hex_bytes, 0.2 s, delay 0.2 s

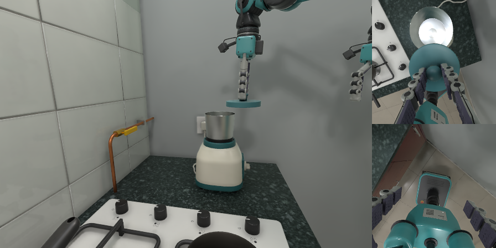R 565 61 573, 0 100 0, 98 0 19, 116. L 183 29 612, -4 100 2, 40 0 91, 29. Camera 361, -1 20 98, 100 3 0

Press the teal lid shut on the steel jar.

8008008008008008000008C581389B800800800D4E
